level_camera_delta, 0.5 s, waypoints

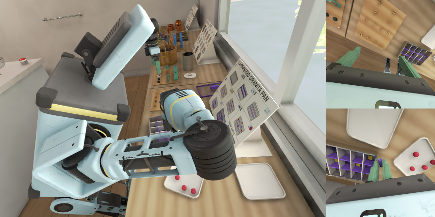R -17 575 534, 0 100 1, 55 0 -84, 11. L -90 402 913, 1 100 0, 25 0 -97, 110. Base. Camera 659, -8 60 79, 99 13 0

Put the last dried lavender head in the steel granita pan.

R483500549500415499498 L500500500500500501500 B500500500
